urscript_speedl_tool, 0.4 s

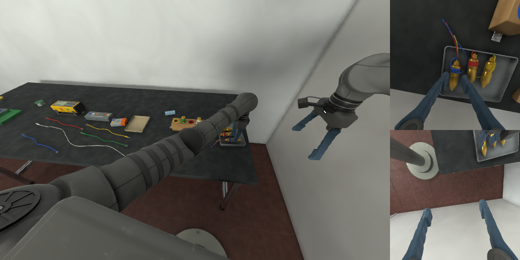R 418 383 312, 0 100 0, 10 0 99, 124. L 232 585 510, 0 100 2, 2 -2 100, 32. Camera 628, 0 72 70, 100 0 0

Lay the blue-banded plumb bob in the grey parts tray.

speedl(in_tool([0.000, 0.000, 0.000, 0.00, 0.00, 0.00]), a=5) # right
rq_move(0) # right
speedl(in_tool([0.083, -0.034, -0.179, 0.00, -0.01, 0.00]), a=5) # left
rq_move(107) # left
